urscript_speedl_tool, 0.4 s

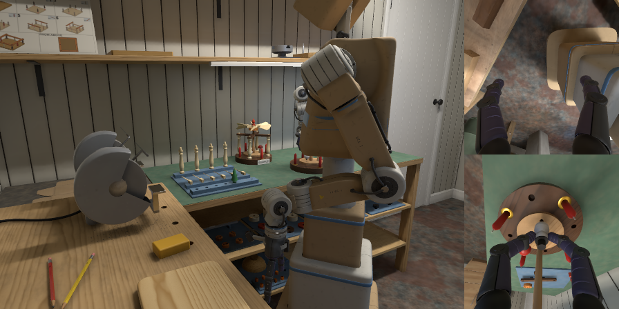R 385 382 1580, 16 97 16, -73 0 68, 17, tips 0 -17 145, 0 17 146. L 112 558 759, 0 100 0, 39 0 92, 126, tips 0 75 146, 0 -74 147. Base. Camera 1263, 0 24 97, 100 1 0

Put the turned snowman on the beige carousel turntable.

speedl(in_tool([0.002, -0.004, 0.018, -0.01, -0.01, 0.00]), a=5) # right
rq_move(253) # right
set_thumb([0.000, 0.023, -0.010]) # right
set_index([0.000, -0.035, -0.020]) # right
speedl(in_tool([0.000, 0.000, 0.000, 0.00, 0.00, 0.00]), a=5) # left
rq_move(0) # left
set_thumb([0.000, 0.000, 0.000]) # left
set_index([0.000, 0.000, 0.000]) # left
set_base([0.000, 0.000, 0.000])
